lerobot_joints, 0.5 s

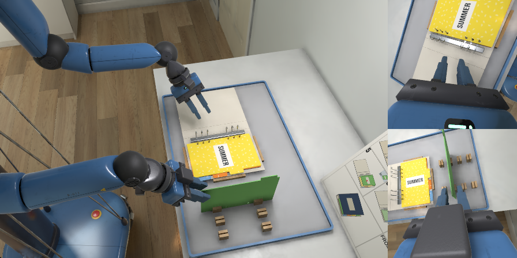R joints -15 2 90 -2 -49 3, 587 -85 129, 68 15 -72, 22 -98 0, 24. L joints 13 7 78 28 -61 88, 579 234 79, 50 -31 -81, -84 -39 -37, 26. Torso joints 830. Camera 602 -488 888, -5 63 -78, 100 4 -3
{"right_j1.pos": -15.2, "right_j2.pos": 2.1, "right_j3.pos": 90.4, "right_j4.pos": -2.2, "right_j5.pos": -48.7, "right_j6.pos": 3.2, "right_grip.pos": 26, "left_j1.pos": 12.8, "left_j2.pos": 7.3, "left_j3.pos": 78.4, "left_j4.pos": 28.1, "left_j5.pos": -61.4, "left_j6.pos": 87.8, "left_grip.pos": 28, "t1.pos": 830.3}

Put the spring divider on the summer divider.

{"right_j1.pos": -15.0, "right_j2.pos": 5.4, "right_j3.pos": 83.2, "right_j4.pos": -1.7, "right_j5.pos": -44.8, "right_j6.pos": 3.1, "right_grip.pos": 26, "left_j1.pos": 12.8, "left_j2.pos": 7.4, "left_j3.pos": 78.4, "left_j4.pos": 28.1, "left_j5.pos": -61.4, "left_j6.pos": 87.8, "left_grip.pos": 28, "t1.pos": 830.3}
